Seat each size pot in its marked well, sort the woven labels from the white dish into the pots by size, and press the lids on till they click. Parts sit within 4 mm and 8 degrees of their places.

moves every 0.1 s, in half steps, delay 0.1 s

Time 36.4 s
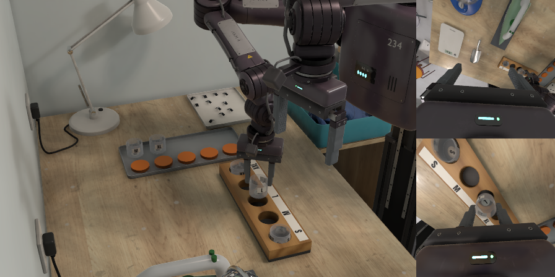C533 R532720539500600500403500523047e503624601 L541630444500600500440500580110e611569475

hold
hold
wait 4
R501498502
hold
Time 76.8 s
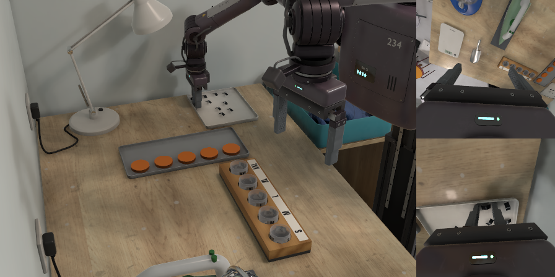C533 R487743685500600500469500595029e547630666 L541630444500600500440500580110e611569476

R504498499500500500471
hold
hold
R502498499
hold
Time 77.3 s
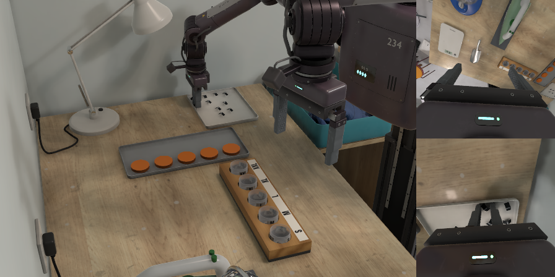C533 R487743685500600500469500595015e546630666 L541630444500600500440500580110e611569475

hold
hold
hold
hold
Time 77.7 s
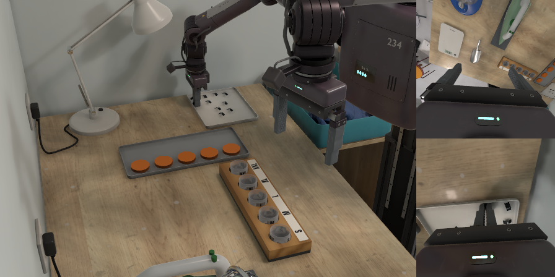C533 R487743685500600500469500595004e546630666 L541630444500600500440500580110e611569476

R501478497
R501454497
R505434494
R510426484e536494514
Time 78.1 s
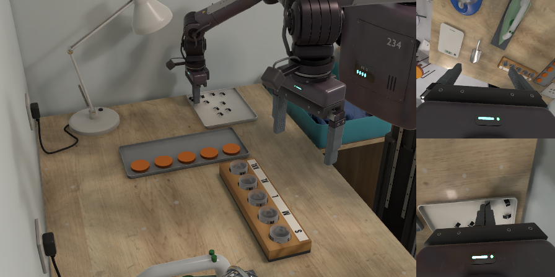C533 R487739685500600500469500595000e549629667 L541630444500600500440500580110e611569476

R518440457
R525464427
R529484407500496500500
R531496398500492500500
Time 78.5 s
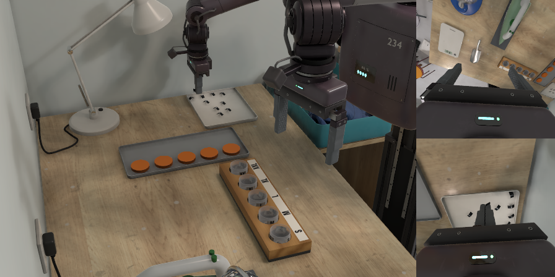C533 R490727676500600500469500595001e558628670 L541630444500600500440500580110e611569476

R534500395497488499500e513510502
R534500395497486499500
R534498395500484500500
R536498396500482500500
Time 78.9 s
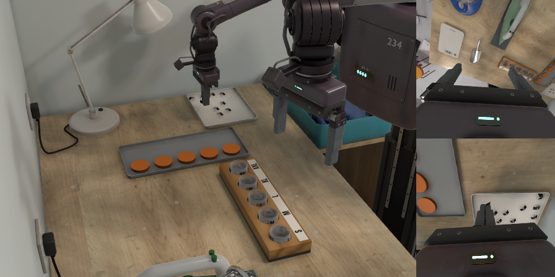C533 R497726653500600500461500592000e563628671 L541630444500600500440500580110e611569475

R534498395498482501500e479506494
R532498396498484501500e470508493
R532498396500484500500e457504489
R535498397499484498500e446504483
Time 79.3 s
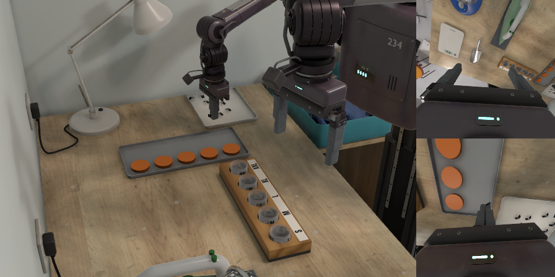C533 R504726630499600500450500586000e559629670 L541630444500600500440500580110e611569476

R535498397499482498500e436506476
R532498396500482500500
R532500396498484501500
R535500397498484501500
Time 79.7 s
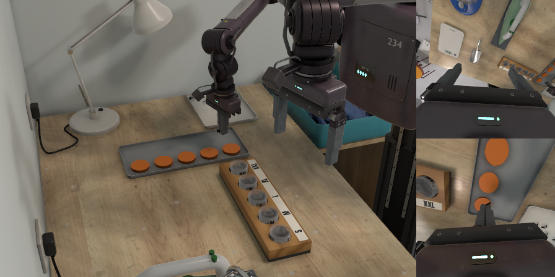C533 R510726607500600501439499579000e546630665 L541630444500600500440500580110e611569475

R535498397500484500500
R533496397500484500500
R529498413500486500500
R524502431498490501500
